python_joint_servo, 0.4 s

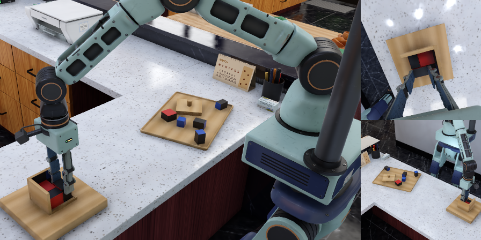R joints -35 62 17 73 -21 48 -33, 462 424 85, 0 -1 -100, 100 1 0, 41. Torso joints 411. Base. Camera -278 881 793, 53 -67 -52, -75 -65 7
arm.servo_j([-0.608, 1.083, 0.296, 1.274, -0.366, 0.845, -0.583])
arm.gripper.move(0.041)
torso.move(0.411)
base.move(0.000, 0.000, 0.000)

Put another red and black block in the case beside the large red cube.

arm.servo_j([-0.607, 1.096, 0.294, 1.269, -0.368, 0.838, -0.584])
arm.gripper.move(0.032)
